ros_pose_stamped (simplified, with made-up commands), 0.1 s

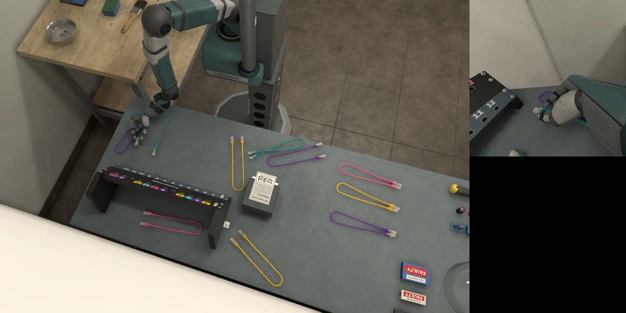R 331 512 876, -13 90 -41, 99 13 -2, 2, tips 15 35 124, 16 58 125, 7 45 64. Base. Camera -294 938 2090, 16 -35 -93, -95 -29 -5
pose: {position: {x: 0.3311, y: 0.5119, z: 0.8760}, orientation: {x: -0.556, y: -0.629, z: -0.351, w: 0.415}}
gripper: {position: 0.0022}
thumb: {thumb_x: 0.0151, thumb_y: 0.0346, thumb_z: 0.1244}
index: {index_x: 0.0158, index_y: 0.0584, index_z: 0.1252}
middle: {middle_x: 0.0065, middle_y: 0.0452, middle_z: 0.0636}
base: {forward: 0.0000, left: 0.0000, turn_left: 0.000}

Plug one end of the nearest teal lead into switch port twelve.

pose: {position: {x: 0.3309, y: 0.5117, z: 0.8760}, orientation: {x: -0.556, y: -0.629, z: -0.351, w: 0.414}}
gripper: {position: 0.0000}
thumb: {thumb_x: 0.0160, thumb_y: 0.0411, thumb_z: 0.1228}
index: {index_x: 0.0165, index_y: 0.0522, index_z: 0.1232}
middle: {middle_x: 0.0065, middle_y: 0.0452, middle_z: 0.0635}
base: {forward: -0.0159, left: 0.0000, turn_left: -0.001}
